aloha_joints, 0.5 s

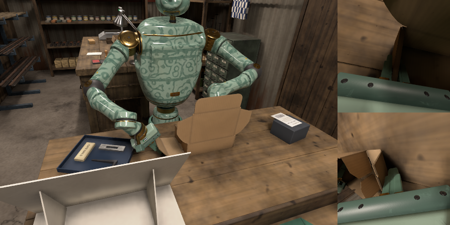R joints 54 44 -49 78 119 -87 45, 540 -222 19, 3 61 -79, -3 -79 -61, 0. L joints 72 30 -90 106 50 -90 110, 550 98 29, 64 -2 -77, -4 -100 0, 9. Torso joints 287. Base. Camera 1201 -440 583, -82 31 -48, 35 94 2
[1.262, 0.531, -1.579, 1.855, 0.881, -1.574, 1.915, 0.08, 0.939, 0.762, -0.864, 1.366, 2.076, -1.519, 0.790, 0.00, 0.287, 0.000, 0.000, 0.000]

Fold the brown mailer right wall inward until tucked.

[1.251, 0.529, -1.585, 1.847, 0.850, -1.556, 1.922, 0.06, 0.876, 0.846, -0.821, 1.675, 1.809, -1.283, 0.988, 0.22, 0.287, 0.000, 0.000, 0.000]
